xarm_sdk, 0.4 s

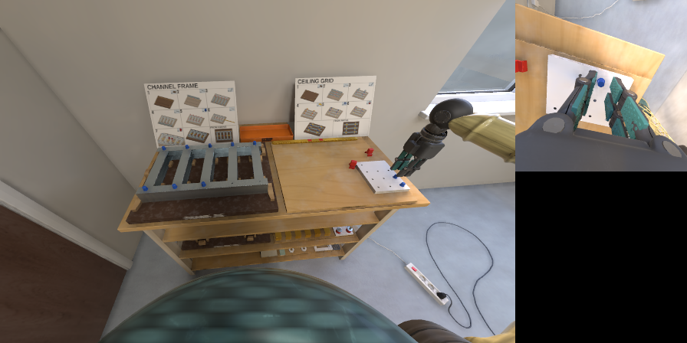R 606 -567 75, 0 1 -100, -100 -9 0, 25. Base. Head 0 46. Camera 131 -2 552, 70 0 -72, 0 -100 0
arm.set_servo_cartesian([605.6, -566.6, 74.6, 180.0, 0.7, -84.9])
arm.set_gripper_position(193)
base.move(0.0, 0.0, 0.0)
head.move(0.0, 45.8)

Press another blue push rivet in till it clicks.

arm.set_servo_cartesian([605.7, -565.8, 71.3, 180.1, 0.4, -85.0])
